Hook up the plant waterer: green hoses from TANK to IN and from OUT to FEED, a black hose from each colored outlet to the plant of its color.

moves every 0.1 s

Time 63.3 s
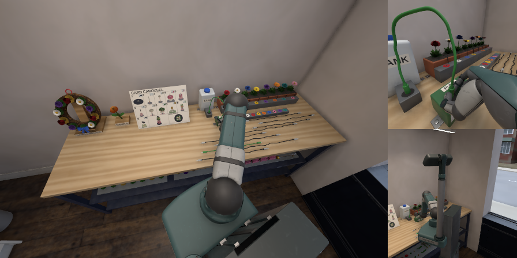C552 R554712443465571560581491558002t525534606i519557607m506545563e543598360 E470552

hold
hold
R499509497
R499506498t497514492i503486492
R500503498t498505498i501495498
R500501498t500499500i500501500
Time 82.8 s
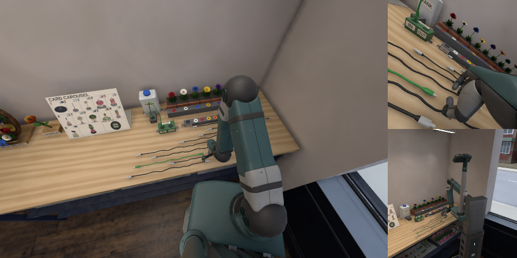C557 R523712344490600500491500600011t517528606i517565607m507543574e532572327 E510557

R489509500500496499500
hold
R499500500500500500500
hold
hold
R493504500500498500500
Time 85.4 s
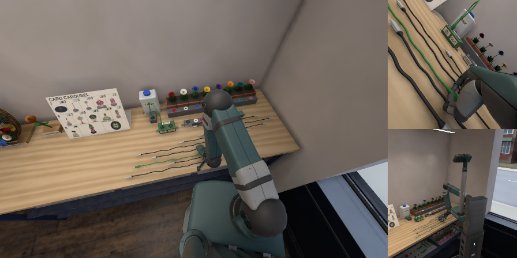C557 R512724343505599513453491588002t519534605i518559608m507543569e519588330 E510557

R500502500512481487500
R500502499513482487500
R500502499513482487500
R500503499513482486500
R499503500513483486500
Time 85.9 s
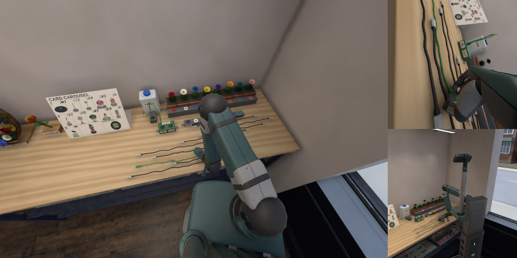C557 R512723344521590539424489564001t519535605i518559608m507543569e516593331 E510557

R499503500514483486500
R499503500514484486500
R499503499514484486500
R499503500514486486500
R500503500509491491500
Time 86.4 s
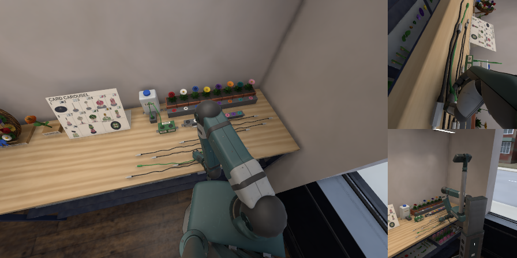C557 R512723345526570567408498538002t518534605i518559608m507543569e513601331 E510557

hold
R500502500
hold
hold
hold
R500501500t500504499i501493497
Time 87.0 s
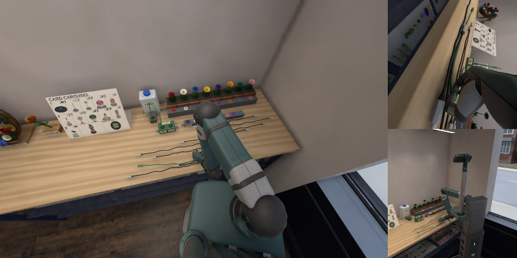C557 R512722345526567569406500535002t518534605i518559608m507543569e512602331 E510557

R500495500500500501500t500509496i502488494m500501499
R499488501499502503500t501514493i503485491m500500497
R498481502497507509500i503485491
R497479503495512516500m500500497
R497481504494514520500t502514493
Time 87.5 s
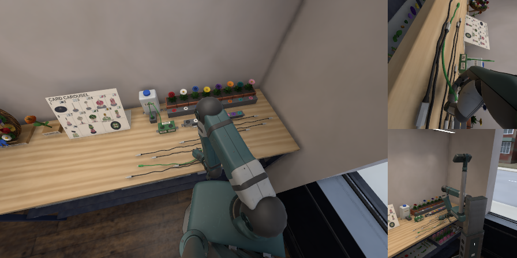C557 R511717345524572565410492542001t517535605i519557608m507544566e513594330 E510557

R497485505493515521500m500501498
R496487505493515522500
R496488504494514522500
R496488504494514522500
R496488506493514523500
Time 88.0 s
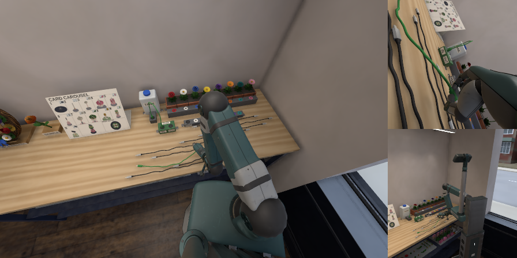C557 R508708347504587549438464569001t517535605i519557608m507545564e516587329 E510557

R494489507493514523500
R492489508494513523500
R489489511494512523500
R486489514493511523500
R480489519493510524500
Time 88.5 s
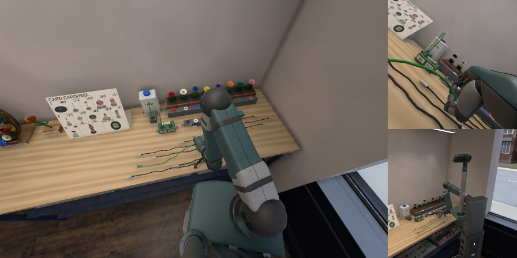C557 R502702352476589539475455586001t517535605i519557608m507545564e517583328 E510557

R474490524493509524500
R466492532493508523500
R460493538493506522500
R456493541492505521500
R456493541492505521500
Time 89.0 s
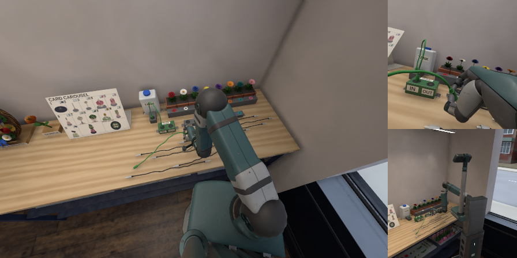C557 R481698371444576533506465593001t517535605i519557608m507545564e513581325 E510557

R456496541492506522500
R458500540491506522500
R464505534491506521500
R473510526492506519500
R483511517494505514500
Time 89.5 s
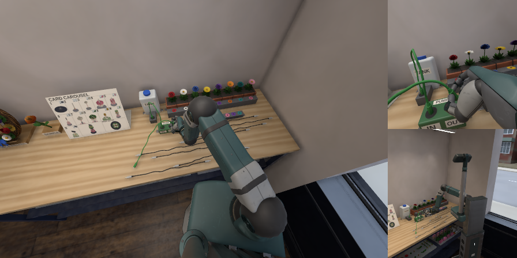C557 R459698390421554529527487595001t517535605i519557608m507545564e507591325 E510557

R491509510496503510500
R497506505498502505500
hold
hold
hold
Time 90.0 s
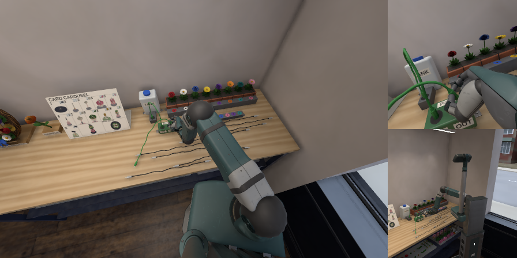C557 R456700393418548530530493595001t517535605i519557608m507545564e505596326 E510557

R500500500
hold
hold
hold
hold
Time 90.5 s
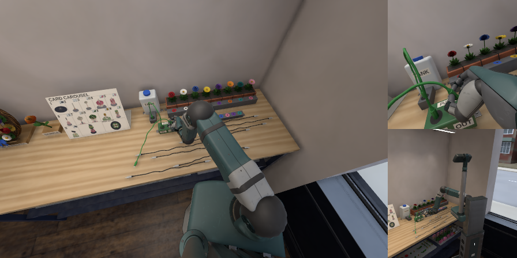C557 R456700393418548530530493595001t517535605i519557608m507545564e505596326 E510557

hold
hold
hold
hold
hold
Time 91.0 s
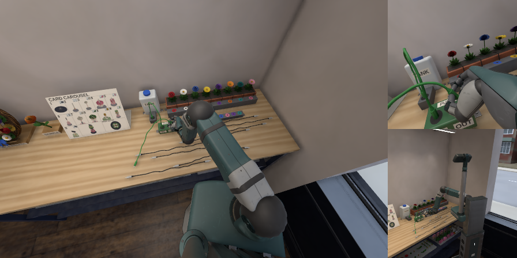C557 R456700393418548530530493595001t517535605i519557608m507545564e505596326 E510557

hold
hold
hold
hold
hold
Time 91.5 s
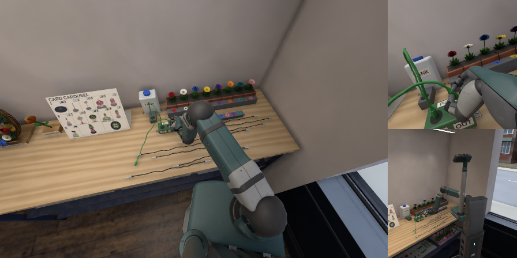C557 R456700393418548530530493595001t517535605i519557608m507545564e505596326 E510557

hold
hold
R500494498500499497500
R501489495501497492500
R501491492502495488500
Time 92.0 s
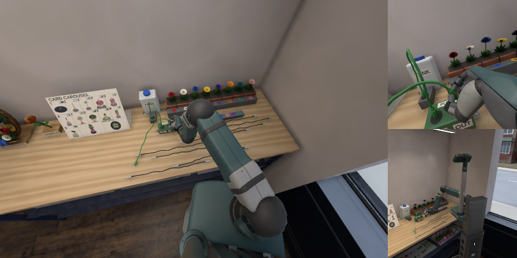C557 R456698392420553528528491596001t517535605i519557608m507545564e506592325 E510557

R501496491503493485500
R500500491503492483500
R500502490503492483500
R501503489503491484500
R501503490503491484500
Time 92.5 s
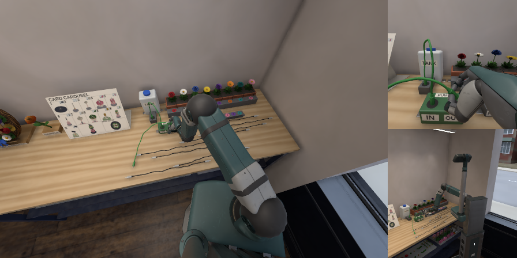C557 R457699386436573522509479597001t517535605i519557608m507545564e506585323 E510557

R500505490502491484500
R500505490502490484500
R500505491503490485500
R501505491503490485500
R501506490502489485500
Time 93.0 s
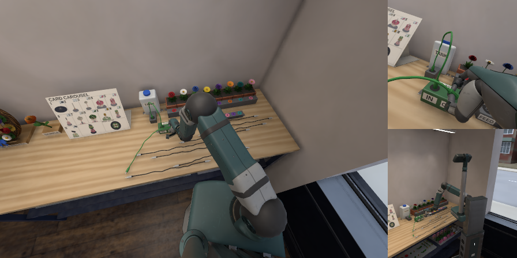C557 R458702381454587516486475596001t517535605i519557608m507545564e505581321 E510557

R500505490502489485500
R500505490502489486500
R500506490502488486500
R500506490502488486500
R500506491502488487500
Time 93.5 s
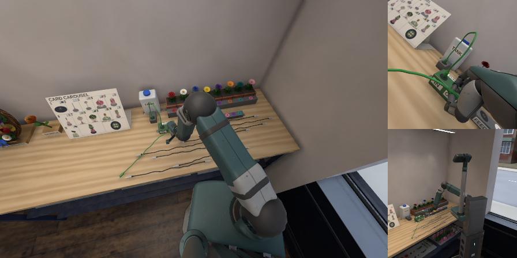C557 R460706375479597513457479588001t517535605i519557608m507545564e504579319 E510557

R500508491502487487500
R500509491502487487500
R500510490502487487500
R500511490502487488500
R500514491502486488500
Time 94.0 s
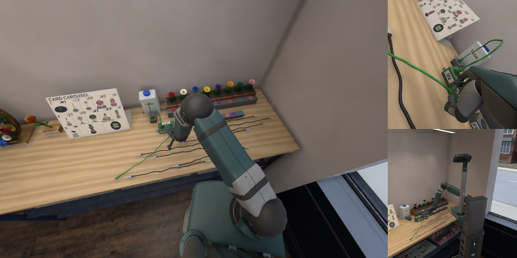C557 R461712370501599515433489573001t517535605i519557608m507545564e502580318 E510557

R500518491502486488500
R500522492501489490500
R500523494501492493500t502511495i501489494m500500499
R500518496501495496500t501504498i500496498
R500512498t500499500i501501500m500500501
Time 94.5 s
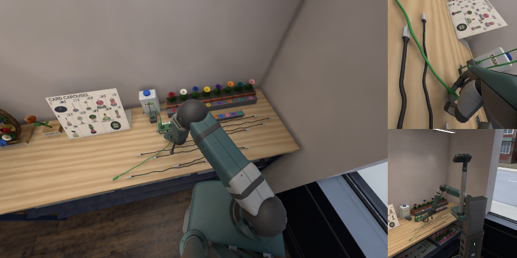C557 R462722367513597519419500559001t517535606i518558608m507545563e499588319 E510557

R500506499t500497500i501503500m500500501
R500502500500500500500t499495500i500504499
Rt500491500i499509499m500499504
R500500500t500493501i498510500m500500506
R500496500t501498501i498508501m500500506
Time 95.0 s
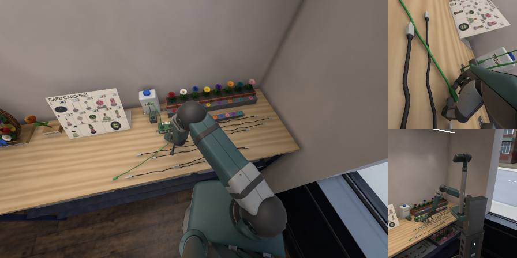C557 R462724367514597519419500558014t517526606i518566607m507544567e498589319 E510557

R500492500m500500506
R501486500t500502500i499499500
R501482500i500497500
R500481501m499500501
R500482500
